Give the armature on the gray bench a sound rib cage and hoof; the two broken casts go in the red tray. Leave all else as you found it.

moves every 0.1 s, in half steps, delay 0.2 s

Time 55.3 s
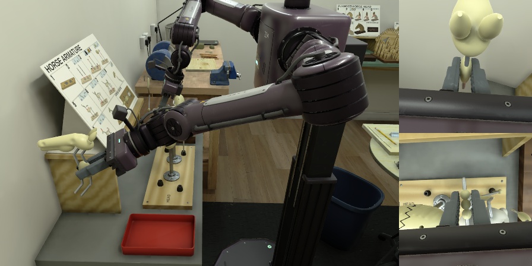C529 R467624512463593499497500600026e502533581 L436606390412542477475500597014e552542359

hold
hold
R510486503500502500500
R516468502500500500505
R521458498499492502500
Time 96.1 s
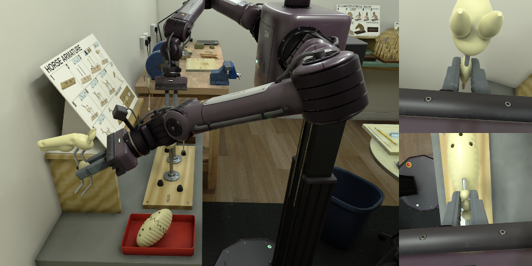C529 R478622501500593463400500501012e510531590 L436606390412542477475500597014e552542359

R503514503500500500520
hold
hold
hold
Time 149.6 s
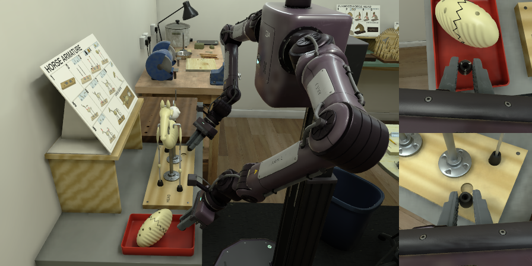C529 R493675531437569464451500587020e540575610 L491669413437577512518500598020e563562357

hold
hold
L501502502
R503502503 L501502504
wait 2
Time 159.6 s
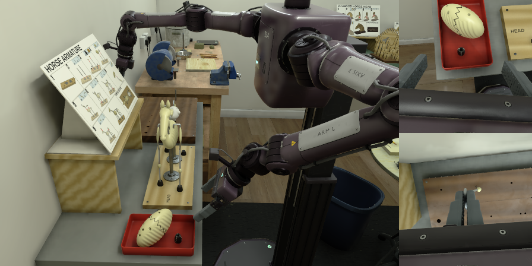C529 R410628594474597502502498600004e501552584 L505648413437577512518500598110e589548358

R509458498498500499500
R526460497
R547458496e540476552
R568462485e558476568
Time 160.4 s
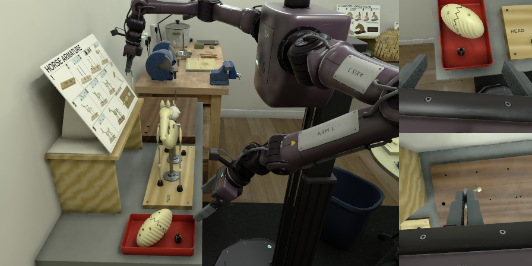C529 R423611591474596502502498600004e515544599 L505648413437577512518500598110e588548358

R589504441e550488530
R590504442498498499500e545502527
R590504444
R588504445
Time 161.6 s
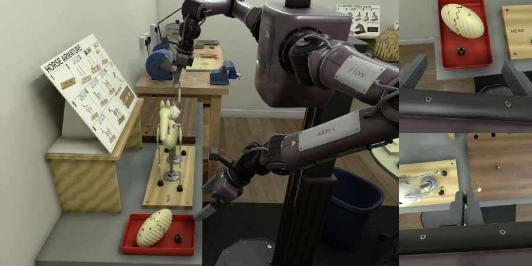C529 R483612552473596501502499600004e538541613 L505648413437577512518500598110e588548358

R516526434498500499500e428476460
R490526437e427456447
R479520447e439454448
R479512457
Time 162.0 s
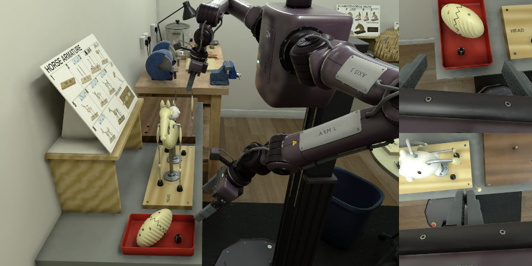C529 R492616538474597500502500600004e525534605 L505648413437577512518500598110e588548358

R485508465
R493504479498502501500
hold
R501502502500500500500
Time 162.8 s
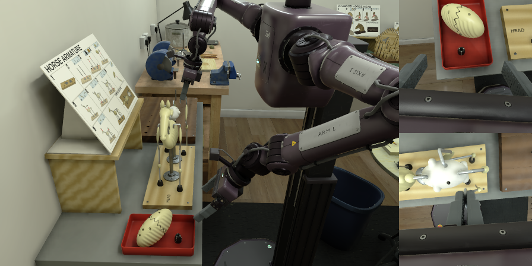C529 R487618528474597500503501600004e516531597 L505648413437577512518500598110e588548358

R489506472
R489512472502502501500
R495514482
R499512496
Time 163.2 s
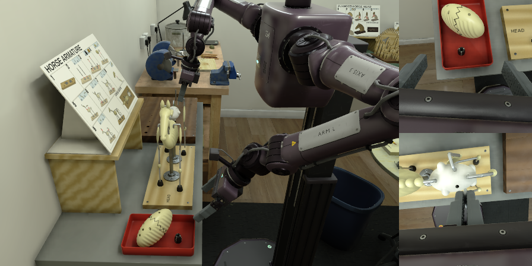C529 R485619524474597500503500600004e512530592 L505648413437577512518500598110e588548358

R501510502
R503512505
hold
hold
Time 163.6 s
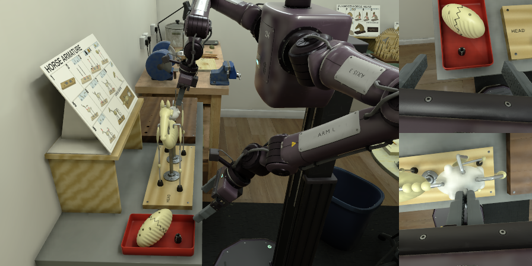C529 R484621521474597501503499600004e509530589 L505648413437577512518500598110e588548358

R502502501
hold
hold
hold
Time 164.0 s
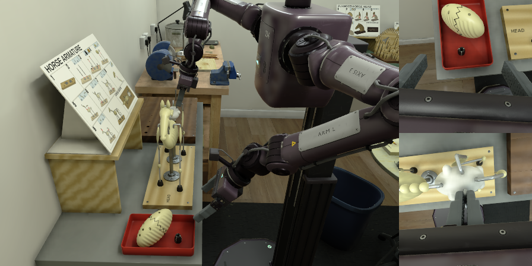C529 R484622521474597501503499600004e509531589 L505648413438577512518500598110e588548358

R501502502
R501502504
hold
hold
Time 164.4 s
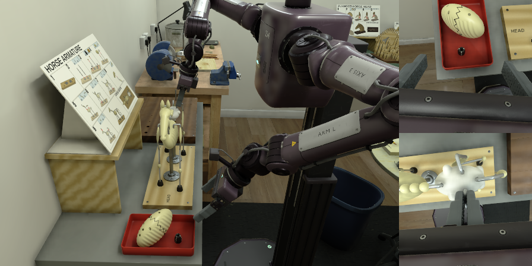C529 R484622521474597501503499600004e509531589 L505648413437577512518500598110e588548358

R501510502
R504518501498500499520
R504514501
hold
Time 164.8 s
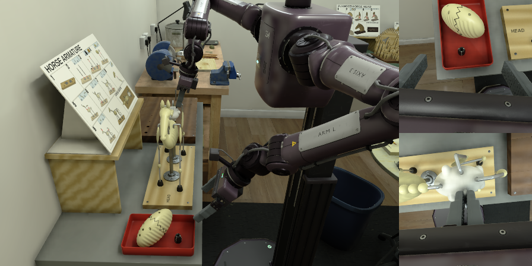C529 R484623521474597501503500600004e509531589 L505648413437577512518500598110e588548358

hold
hold
R502502501
hold
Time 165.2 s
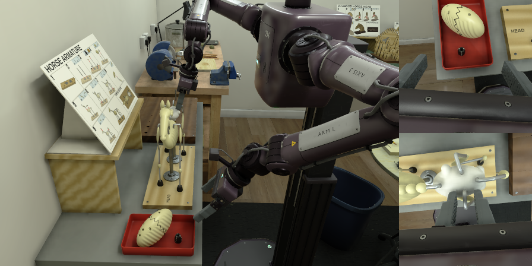C529 R484624521474597500503500600024e508532589 L505648413437577512518500598110e588548358

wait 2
R506488502
R512470501500500500515e511472499
R518448501e520450495
R525434501502500501540e528434495
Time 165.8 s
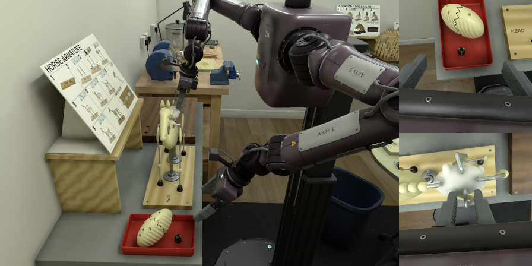C529 R484621521474597500503500600024e509530589 L505648413438577512518500598110e588548358

R527426501502500501540e535434499
R527430501500500500540e543438501
R523446500498502499540e536456504
R516464502500500500540
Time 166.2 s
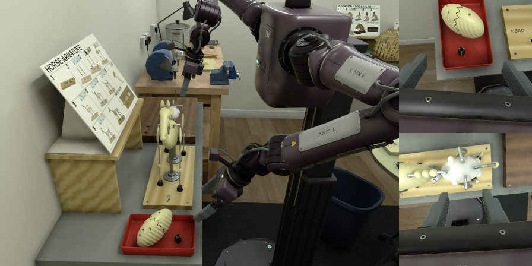C529 R490605521474596501503500600063e517516589 L505648413437577512518500598110e589548358

R507482504500500500533
hold
hold
hold
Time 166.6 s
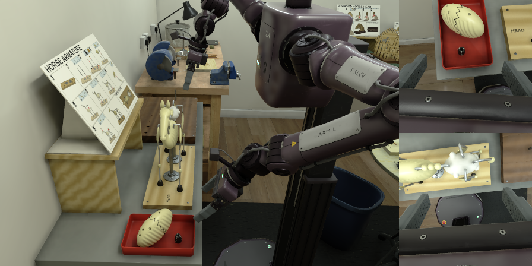C529 R491600521474596501504500600110e520513590 L505648413437577512518500598110e588548358

R504502501
hold
hold
hold
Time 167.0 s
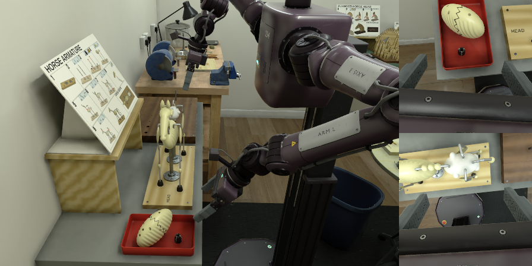C529 R492600521474596501504500600110e520513590 L505648413437577512518500598110e588548358

hold
hold
hold
hold
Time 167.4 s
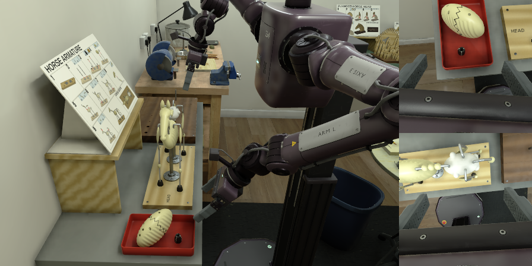C529 R491600521474596501504500600110e520513590 L505648413438577512518500598110e588548358

hold
hold
hold
hold
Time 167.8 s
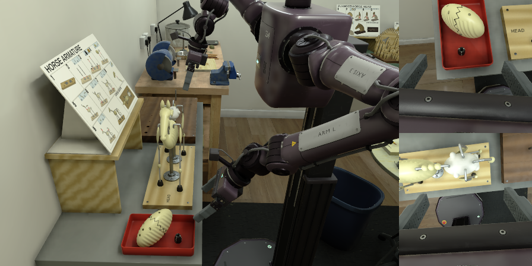C529 R492600521474596501504500600110e520513590 L505648413437577512518500598110e588548358

done
